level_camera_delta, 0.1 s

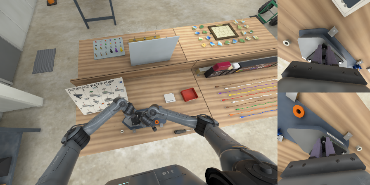R 45 886 78, -4 100 2, -55 0 -84, 17. L -61 886 136, 5 100 -2, 70 -2 71, 17. Base. Head -12 69. Camera 966, 0 93 36, 100 0 0

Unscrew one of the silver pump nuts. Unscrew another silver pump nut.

R499500500498558502500 L500499501502558499500 B500500500
